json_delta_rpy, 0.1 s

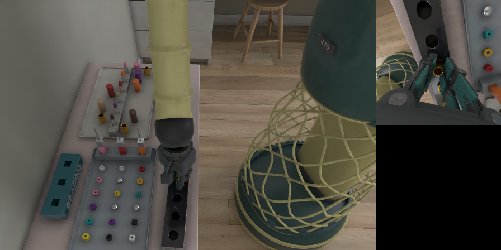R 612 72 57, -1 0 -100, 59 -81 0, 19. Camera 716 446 796, -20 -57 -79, -94 34 0

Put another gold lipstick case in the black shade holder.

{"arm": {"position": {"x": 0.3, "y": -0.1, "z": -0.2}, "grip": 0.00}}
